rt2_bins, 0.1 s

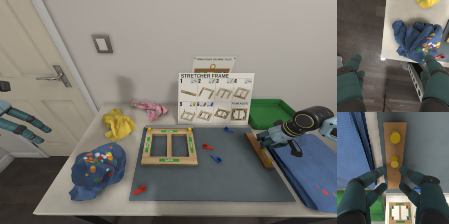R 397 -501 874, 24 -3 -97, 14 99 0, 23, tips 19 -20 131, 19 19 131, -19 20 131, -19 -19 131. L 399 371 1083, 0 0 -100, 0 -100 0, 112, tips 19 66 131, 19 -66 131, -19 -66 131, -19 66 131. Base. Camera 135 -12 1357, 74 -11 -66, -14 -99 0

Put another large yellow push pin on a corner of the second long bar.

0 128 129 128 128 128 128 203 128 128 128 128 128 128 128 128 128 128 128 128 128 128 128 128 128 128 0 128 128 128 128 128 128 128 128 128 128 128 128 128 128 128
